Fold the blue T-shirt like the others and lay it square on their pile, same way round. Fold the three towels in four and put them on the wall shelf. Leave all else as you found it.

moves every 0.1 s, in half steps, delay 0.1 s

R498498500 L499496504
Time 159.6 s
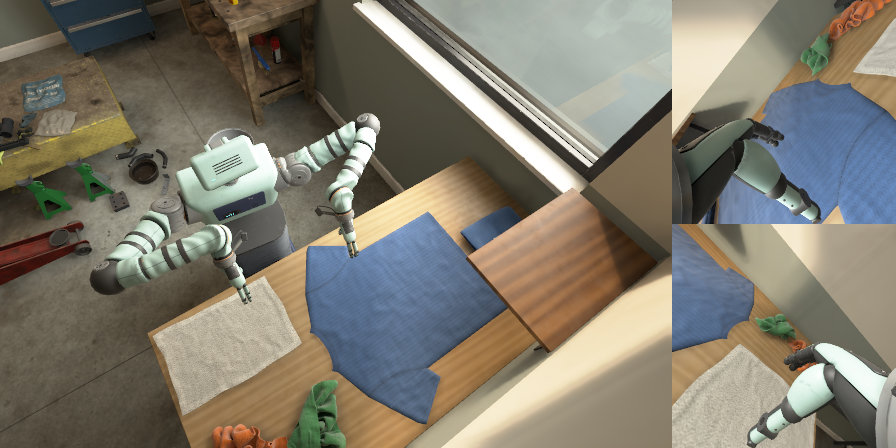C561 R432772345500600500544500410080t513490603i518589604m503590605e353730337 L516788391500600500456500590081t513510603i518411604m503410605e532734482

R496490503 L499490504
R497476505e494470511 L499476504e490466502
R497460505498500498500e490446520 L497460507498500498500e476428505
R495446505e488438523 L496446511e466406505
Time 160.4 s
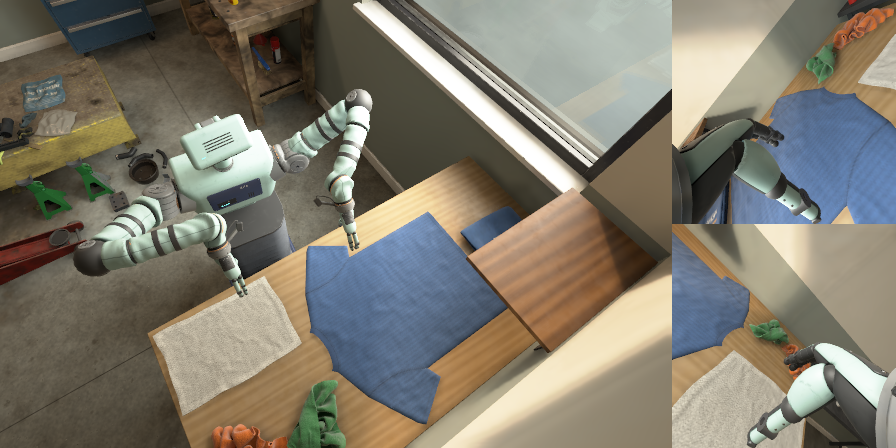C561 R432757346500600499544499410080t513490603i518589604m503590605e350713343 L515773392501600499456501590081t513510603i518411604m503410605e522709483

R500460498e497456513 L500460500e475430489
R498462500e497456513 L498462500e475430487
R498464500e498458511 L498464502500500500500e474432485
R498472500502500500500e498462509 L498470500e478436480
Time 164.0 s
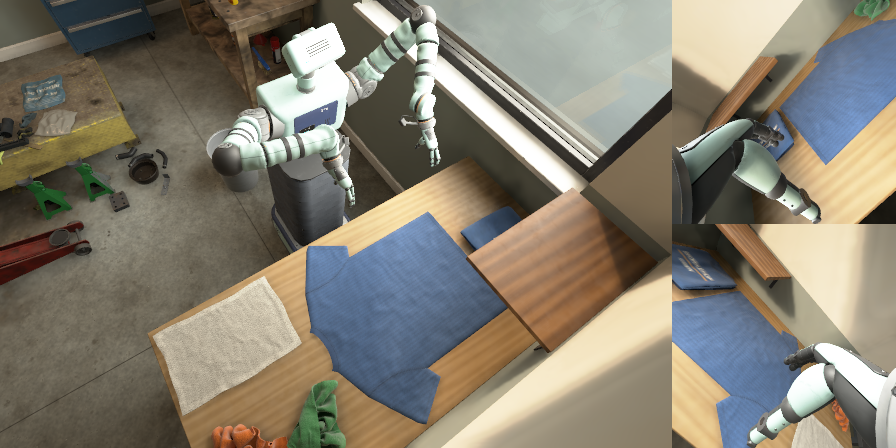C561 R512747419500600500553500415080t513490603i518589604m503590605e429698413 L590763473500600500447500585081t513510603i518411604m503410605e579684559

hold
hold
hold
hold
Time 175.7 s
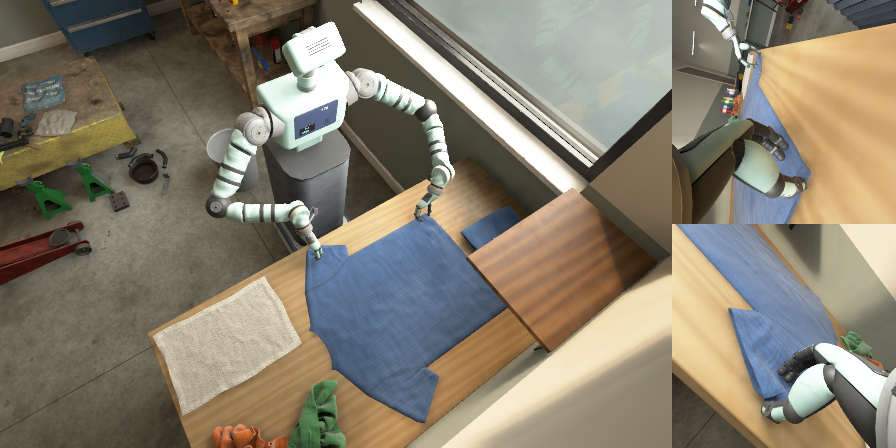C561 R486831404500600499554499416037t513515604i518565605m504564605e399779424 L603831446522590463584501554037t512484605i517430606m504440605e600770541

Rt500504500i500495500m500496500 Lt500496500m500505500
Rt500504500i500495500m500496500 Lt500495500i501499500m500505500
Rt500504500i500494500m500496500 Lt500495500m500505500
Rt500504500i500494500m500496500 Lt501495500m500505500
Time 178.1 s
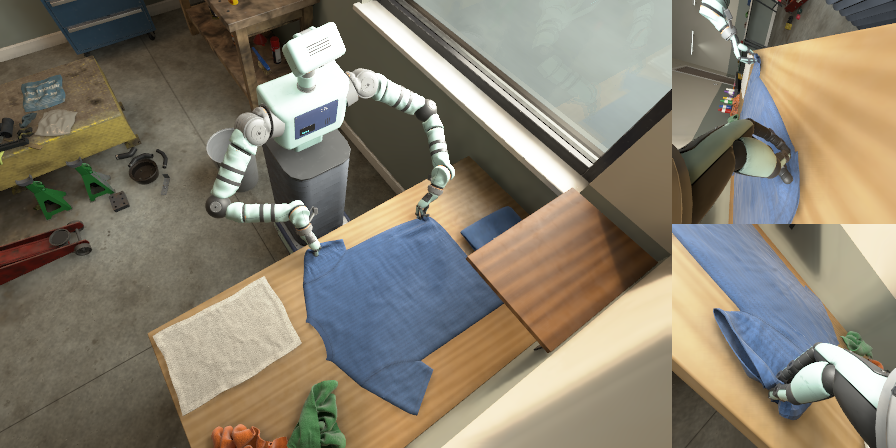C561 R486830404500600500554500416000t513533606i518545606m504544606e398779424 L603831447522591464584500554000t516449597i516440604m505474597e601770541

R495482503 L499484506
R495482503 L497482507
R495484503 L497484505
R496486503 L499486504
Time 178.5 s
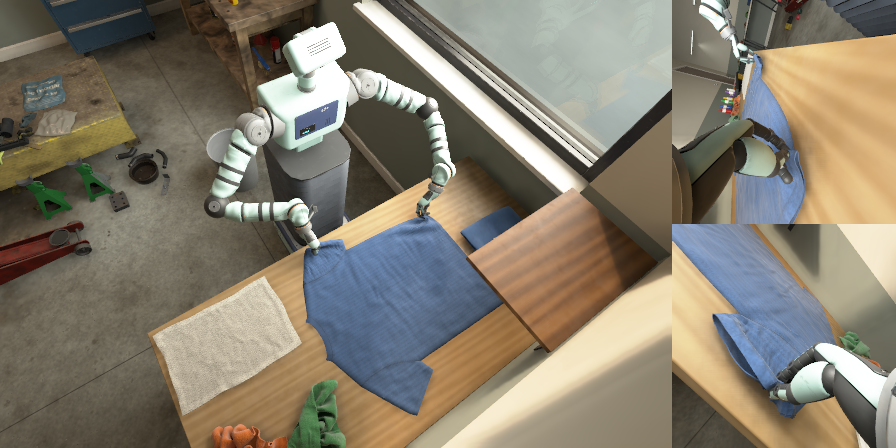C561 R485827404500600500554500416000t513533606i518545606m504544606e397778424 L603828448523591464584500554000t515448597i516439604m505474597e601768543

R498488502
L498494502t504480484
hold
hold
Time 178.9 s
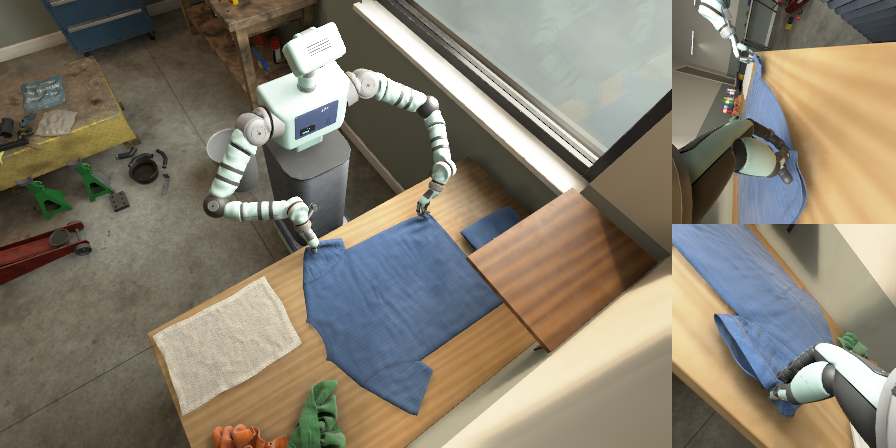C561 R485826404500600500554500416000t513533606i518545606m504544606e397777423 L603826448523591464584500554000t515448597i516439604m505474597e602767543

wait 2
R498498500 B499500500
B492500500
B480500500
B466501501
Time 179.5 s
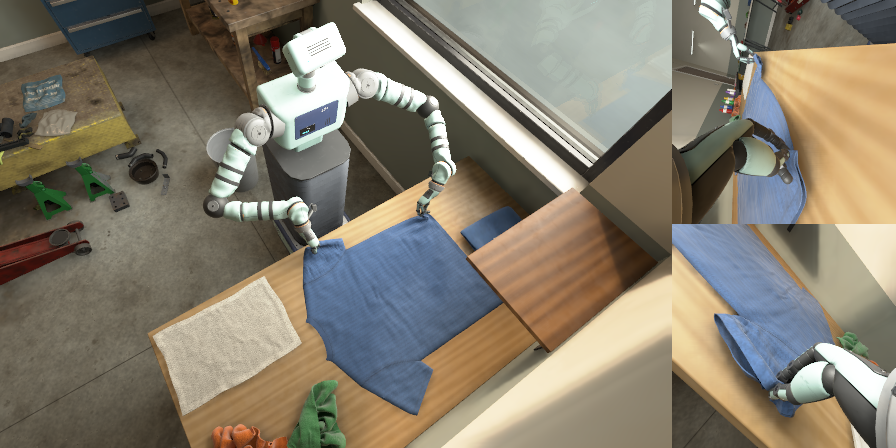C561 R485826405500600500554501416000t513533606i518545606m504544606e396777425 L603827448522591464584500554000t515447597i516439604m505474598e601767544

B455501501
B446500500
B441500500
B441501501
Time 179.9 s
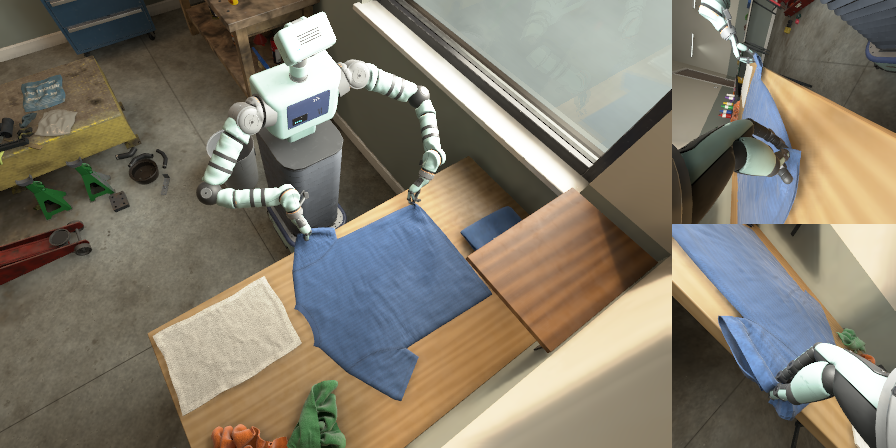C561 R474825422500600500554500416000t513533606i518545606m504544606e386777441 L593826465523590464584500554000t515447597i516439604m505474598e591766561

B445501501
B452500501
B463500500
B475500500
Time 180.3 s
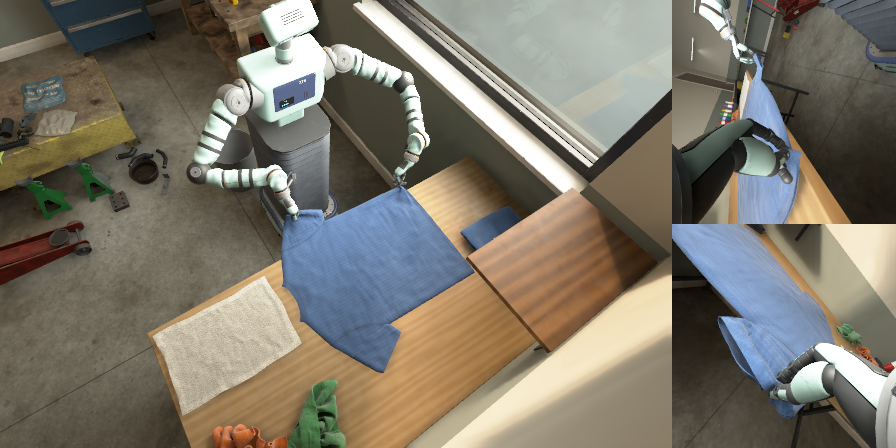C561 R463825441500600500554500416000t513533606i518545606m504544606e374777461 L581826485523590464584500554000t515447597i516439604m505474598e578767581

B489500500
hold
hold
hold
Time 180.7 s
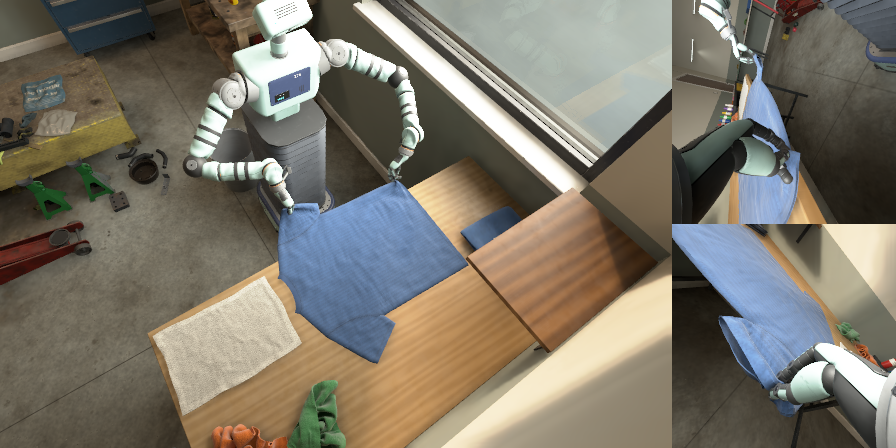C561 R458825448500600500554500416000t513533606i518545606m504544606e371777466 L576826492523590464584500554000t515447597i516439604m505474598e575767587

hold
hold
hold
hold
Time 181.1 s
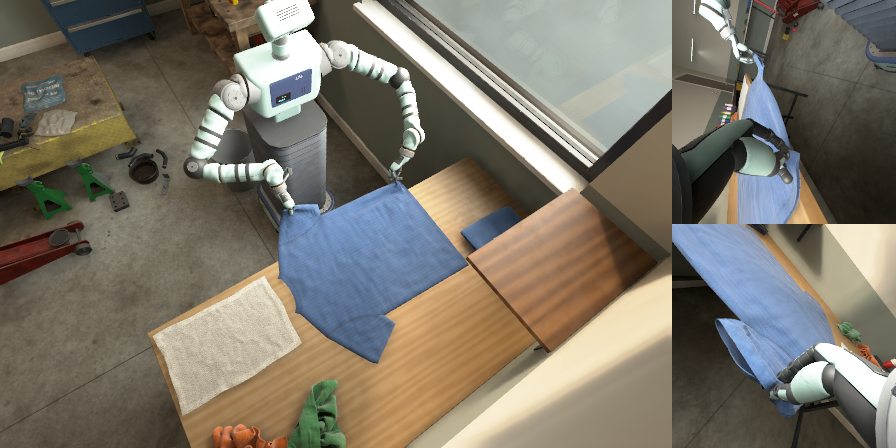C561 R459826448500600500554500416000t513533606i518545606m504544606e371777466 L577826492523591464584500554000t515447597i516439604m505474598e575767587

hold
hold
hold
hold
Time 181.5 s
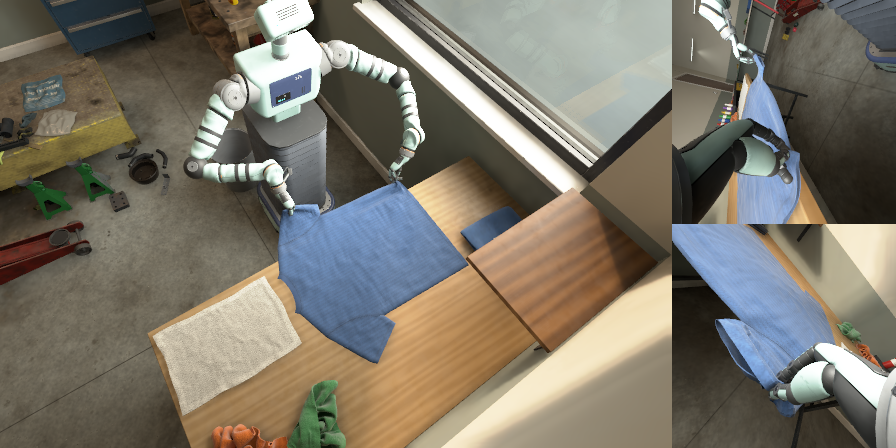C561 R459826447500600500554500416000t513533606i518545606m504544606e371777466 L577826491523591464584500554000t515447597i516439604m505474598e575767587

hold
hold
hold
hold
hold
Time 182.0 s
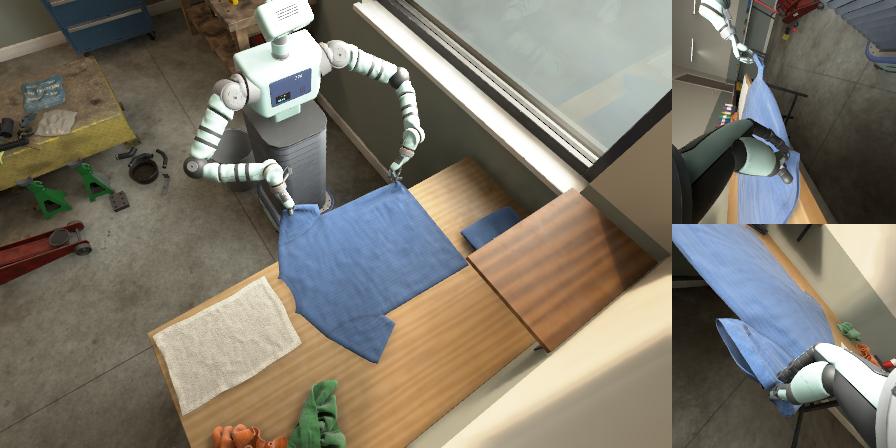C561 R459826447500600500554500416000t513533606i518545606m504544606e371777466 L577826492523591464584500554000t515447597i516439604m505474598e575767587

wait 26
R500494500
R503476493 L502486498
R507456484 L503478493
R508448480 L502474491
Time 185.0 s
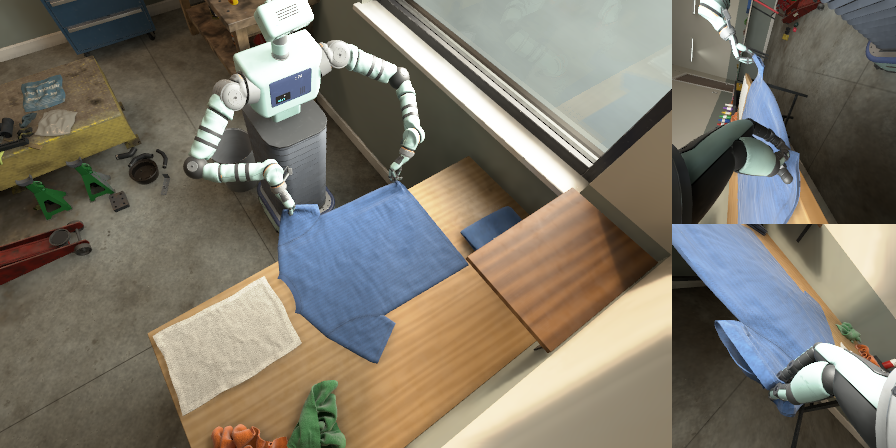C561 R459824447500600500554500416000t513533606i518545606m504544605e371776466 L577825491523591464584500554000t515447597i516439604m505474598e575766587

R510450480 L504474491
R513452475 L506476489
R516456470 L507478486500502500500
R518458468 L507480486
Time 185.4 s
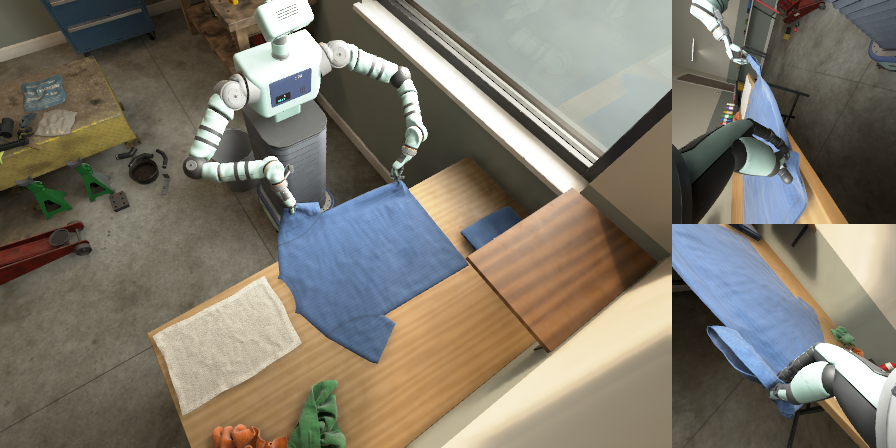C561 R462813441500600500554500416000t513533606i518545606m504544605e374771461 L578820489523591464584500554000t515447597i516439604m505474598e576764585

R520460467 L509478484
R520460467 L509478484
R518462468 L509478484
R519468465 L509482484
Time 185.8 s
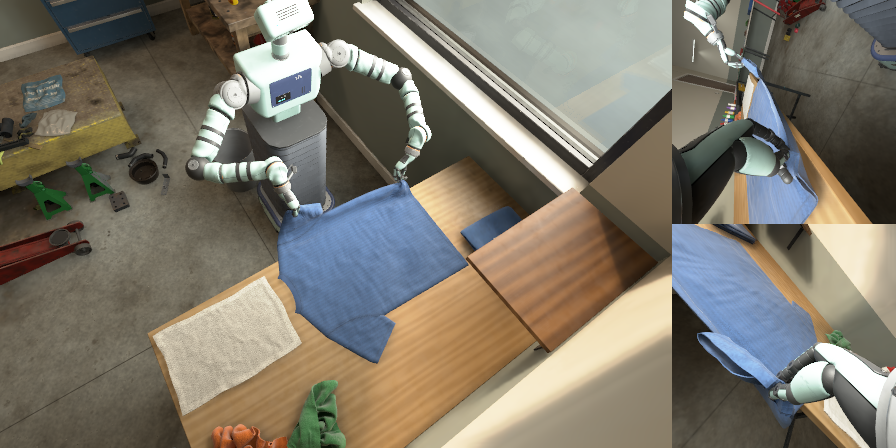C561 R466805434500600500554500416000t513533606i518545606m504544605e378766457 L580817485522591464585500553000t515447597i516439604m505474598e576762581

R522474461 L510486481
R524478458 L510488480
R524480458 L510488480
R526480458 L510488480
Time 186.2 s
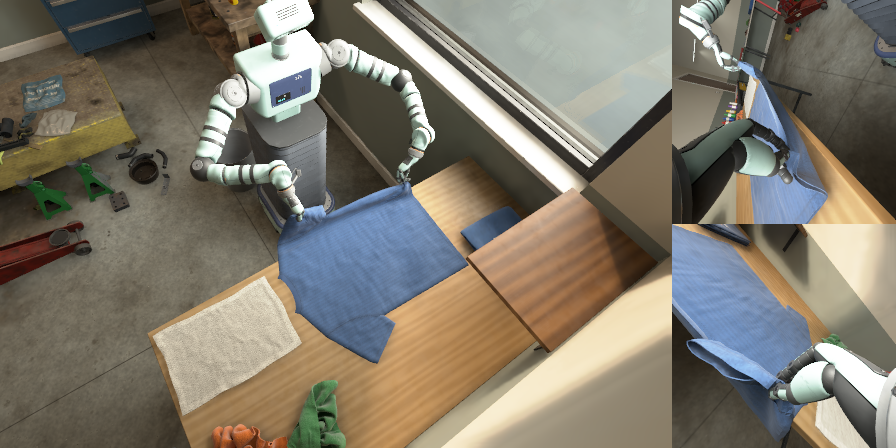C561 R471799425500600501554501416000t513533606i518545606m504544605e384764454 L583814481522591464585500553000t515447597i516439604m505474598e576762576

R526480458 L512488479
R524486458 L512490479
R524492456 L512494479
R526496456 L514496479500498500500
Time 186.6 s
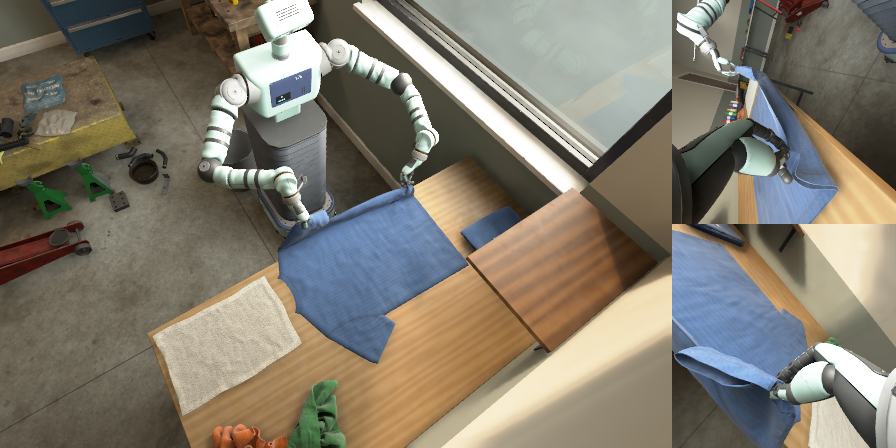C561 R477796415500600501554501416000t513533606i518545606m504544605e392762452 L586812475522591464585500553000t515447597i516439604m505474598e575761570

R526500456 L514498477502498500500
R526500456 L512496477502500500500
R524500458498502498500 L510496481
R514498477 L506496489
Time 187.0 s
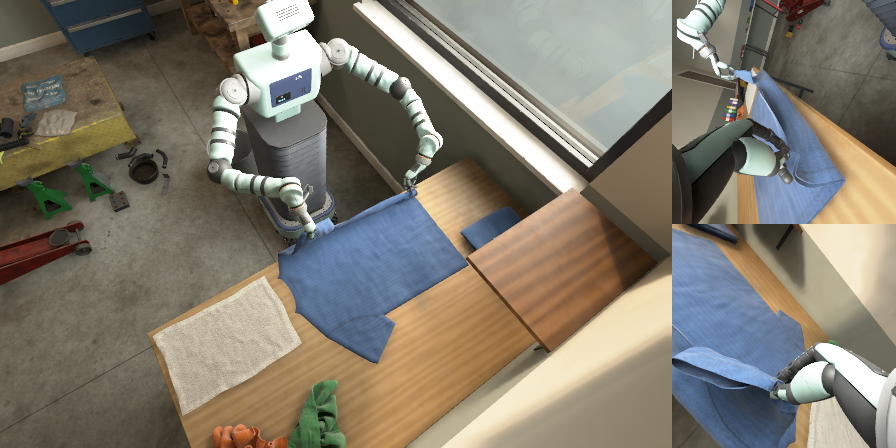C561 R483796404500600501554501416000t513533606i518545606m504544605e401762451 L589812470522591465585500553000t515447597i516439604m505474598e573760562

R503496495
hold
R496496503
hold
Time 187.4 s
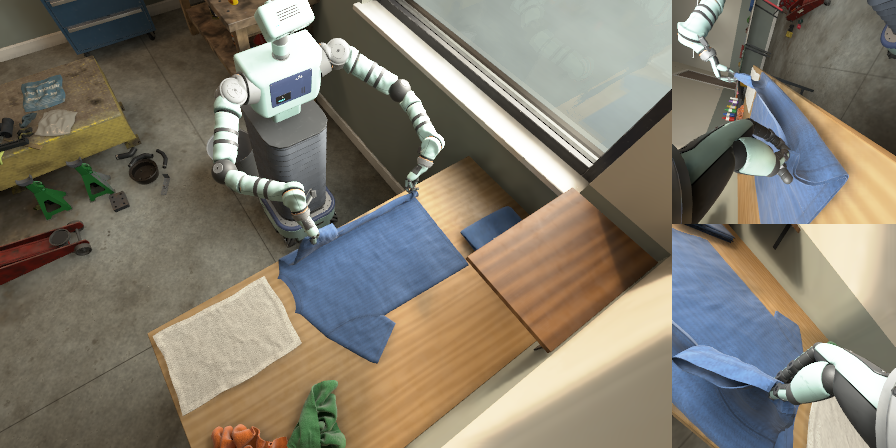C561 R485797401500600500553500415000t513533606i518545606m504544606e404762450 L590812468522591465585500553000t515447597i516439604m505474598e572760560

hold
hold
L496496503
R497496505 L495496505 B501500500
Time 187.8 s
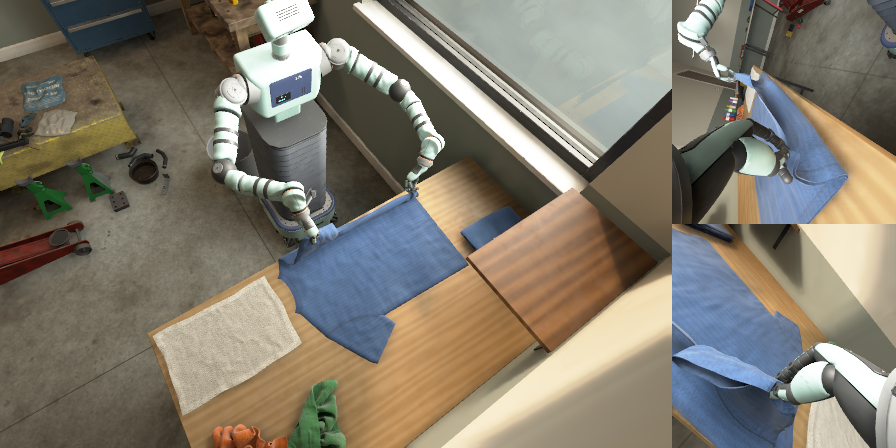C561 R485797401500600500553500415000t513533606i518545606m504544606e404762450 L590812468522591465584500554000t515447597i516439604m505474598e572760560

R495496507 L495496507 B503500500
R493498507 L493496507 B504500500
R493498507 L491498508500500502500 B504501500
R492496510 L492498510 B506501500
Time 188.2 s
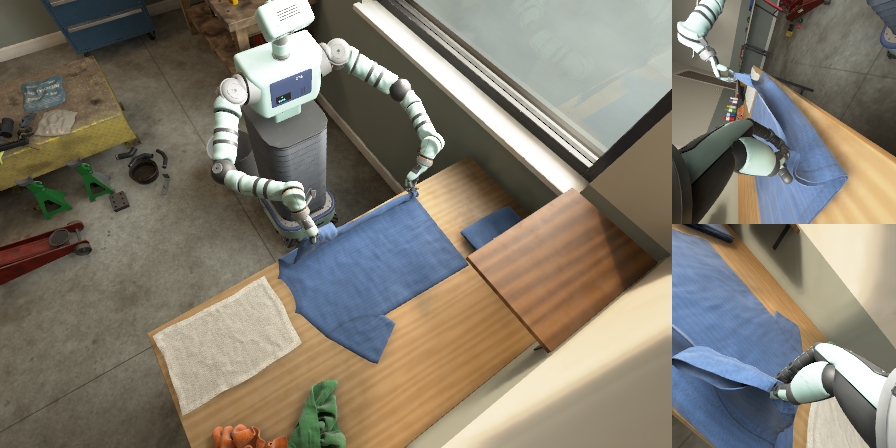C561 R485797401500600500553500415000t513533606i518545606m504544606e403762450 L590812468522591465584500554000t515447597i516439604m505474598e573760560

R491496514 L491496514 B507501500
R488498513 L489498515 B508501500
R487498515 L487496515 B509501500
R485496517 L485496517 B510501500
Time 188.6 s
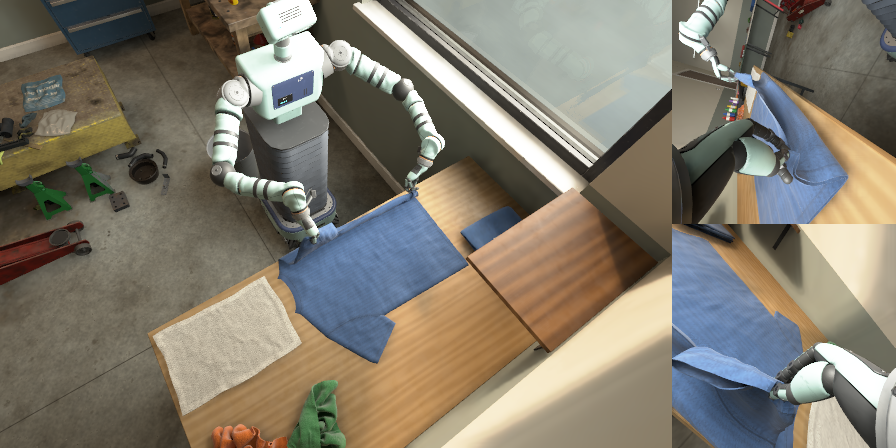C561 R485797401500600500553499415000t513533606i518545606m504544606e403762448 L590812468522591466584500554000t515447597i516439604m505474598e576761561

R485496517 L486498519 B510501500
R484496520 L484496520 B511501500
R484498522 L482496522 B512501500
R482498522 L482496522 B513501500
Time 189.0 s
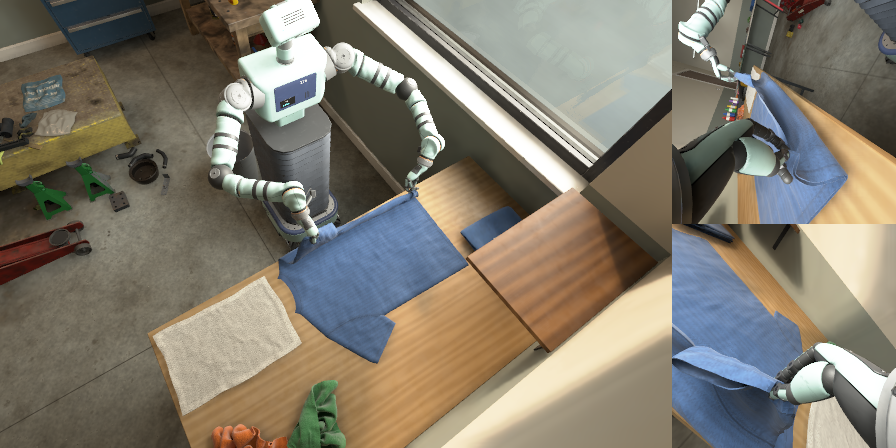C561 R485797401500600500553499415000t513533606i518545606m504544606e401763445 L590812469522591466584500554000t515447597i516439604m505474598e580761563

R482498522 L482496522 B514501500
R480498522 L480498522 B514501500
R480496522 L481498524 B515502500
R479496527 L479496527 B515502500
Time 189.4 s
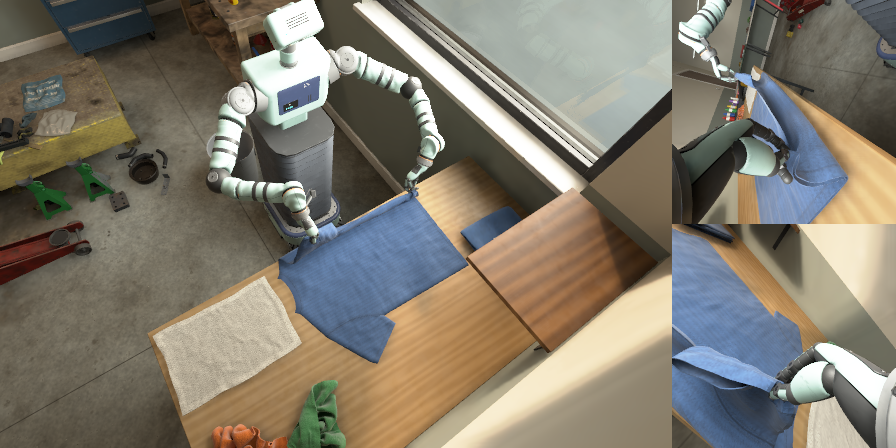C561 R485797401500600499553499415000t513533606i518545606m504544606e400763441 L590812468522591466584500554000t515447597i516439604m505474598e585760564

R479496527 L479496527 B516501500
R479496527 L479498527 B516501500
R479498525 L479498525 B516502500
R479498527 L479498527 B516502500
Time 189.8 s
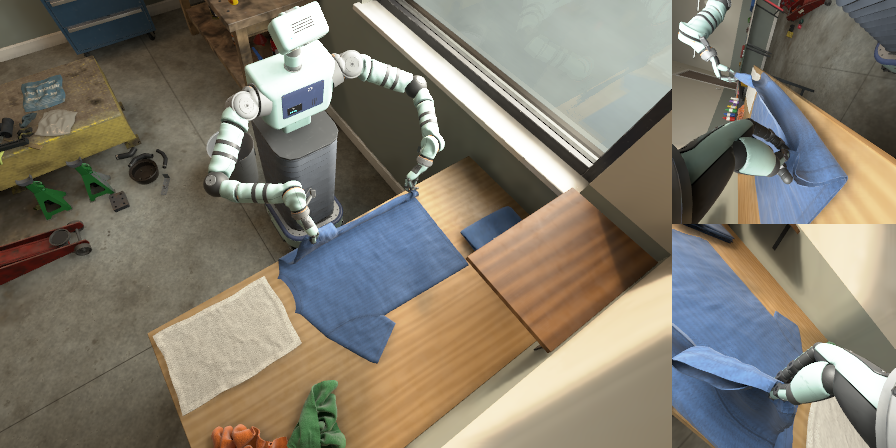C561 R485797401500600499553499415000t513533606i518545606m504544606e399763436 L590812469522591465584500554000t515447597i516439604m505474598e590760565

R477498529 L477496529 B517502500
R477496527 L477496527 B517501500
R479498527 L477498527 B517501500
R477498527 L477496527 B517502500
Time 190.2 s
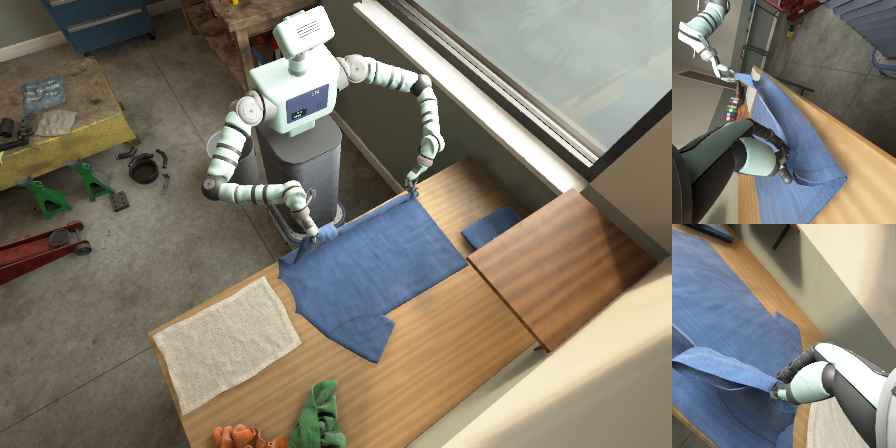C561 R485797401500600499553499415000t513533606i518545606m504544606e398762432 L590812469522591465584500554000t515447597i516439604m505474598e595758566

R477496527 L479498527 B516502500
R479496527 L481498526 B516502500
R479496527 L479496529 B516501500
R479498525 L479496525 B516501500
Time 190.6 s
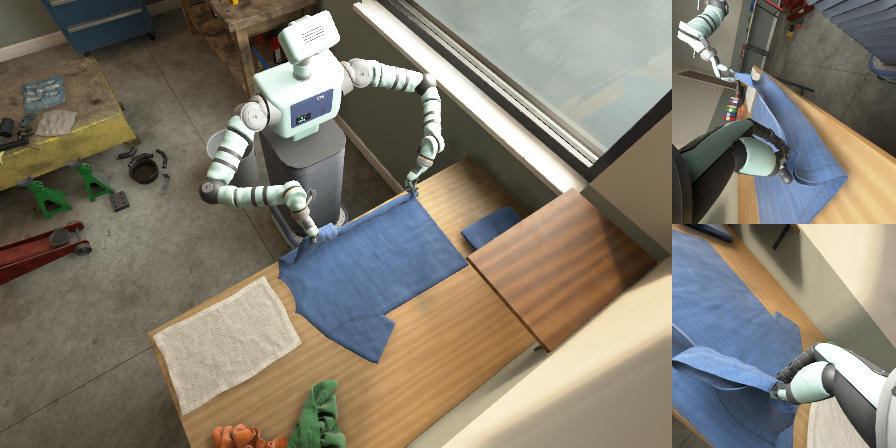C561 R485797401501600499553499415000t513533606i518545606m504544606e397761428 L590812469522591465584500554000t515447597i516439604m505474598e600757566

R478498523 L478498523 B515502500
R480498522 L480498522 B514502500
R483496526 L483498524 B514501500
R483496524 L483496524 B514501500
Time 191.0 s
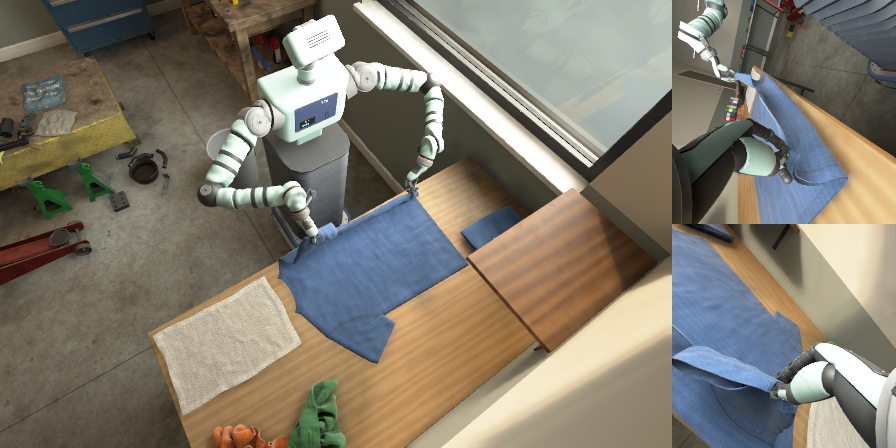C561 R485797401500600500553499415000t513533606i518545606m504544606e397759424 L590812469522591465584500554000t515447597i516439604m505474598e604755565

R482498520 L482496522 B513501500
R483498518 L484498520 B512501500
R486496519 L483498518 B511501500
R486498519 L485496517 B510501500
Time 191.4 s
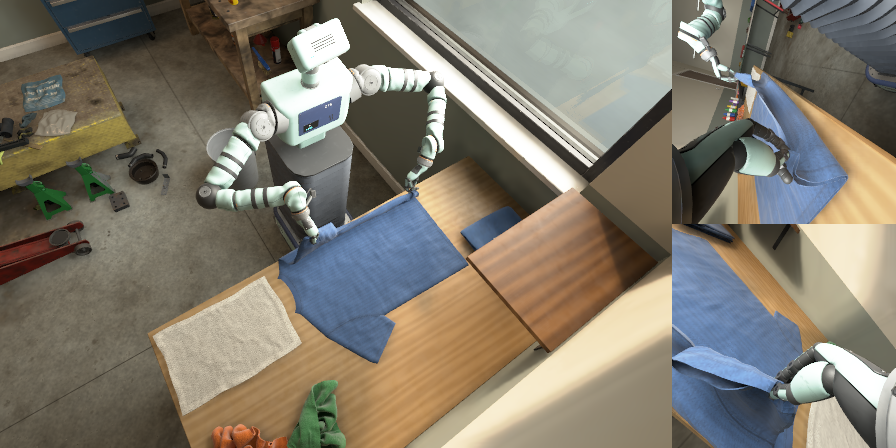C561 R485797401500600500553499415000t513533606i518545606m504544606e397758421 L590812469522591466584500554000t515447597i516439604m505474598e607753564

R487498517 L489496517 B509501500
R489496515 L489498515 B508501500
R490496512 L490498512 B507501500
R490498510 L490496512 B507501500
